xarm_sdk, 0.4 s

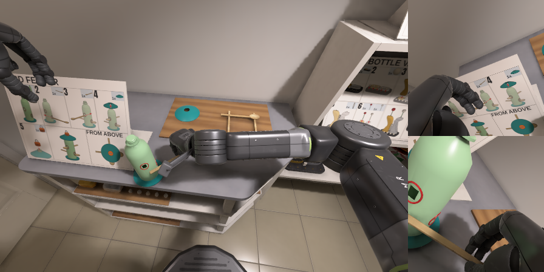R 443 94 63, 13 11 -99, 78 61 17, 6, tips 15 36 124, 24 58 125, 6 57 125, -10 42 57, -22 41 53. L 399 330 344, 0 0 -100, -97 -26 0, 40, tips 15 -19 124, 24 -75 126, 7 -74 125, -10 -40 66, -21 -39 59. Base. Camera 142 5 506, 66 2 -75, 3 -100 0
right.set_servo_cartesian([442.9, 93.9, 63.4, 170.4, -0.4, 128.2])
right.set_gripper_position(54)
right.move_thumb(14.5, 36.4, 124.2)
right.move_index(23.7, 57.6, 125.2)
right.move_middle(5.6, 57.4, 125.1)
right.move_ring(-9.7, 42.2, 57.5)
right.move_little(-21.7, 41.0, 52.5)
left.set_servo_cartesian([399.0, 329.6, 343.7, -179.8, 0.1, -75.0])
left.set_gripper_position(357)
left.move_thumb(15.1, -19.3, 124.4)
left.move_index(23.9, -74.8, 125.9)
left.move_middle(6.7, -74.5, 125.1)
left.move_ring(-9.8, -40.1, 65.8)
left.move_little(-21.1, -38.8, 59.4)
base.move(0.0, 0.0, 0.0)

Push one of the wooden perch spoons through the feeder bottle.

right.set_servo_cartesian([440.2, 93.6, 63.3, 170.5, -0.5, 126.0])
right.set_gripper_position(0)
right.move_thumb(15.3, 44.3, 121.7)
right.move_index(23.4, 54.6, 124.4)
right.move_middle(5.7, 52.7, 123.4)
right.move_ring(-9.7, 42.3, 57.2)
right.move_little(-21.4, 41.1, 52.5)
left.set_servo_cartesian([399.1, 329.5, 343.7, -179.8, 0.1, -75.0])
left.set_gripper_position(354)
left.move_thumb(15.2, -18.6, 124.4)
left.move_middle(6.7, -74.6, 125.1)
left.move_ring(-9.9, -40.0, 65.8)
left.move_little(-21.4, -39.5, 58.7)
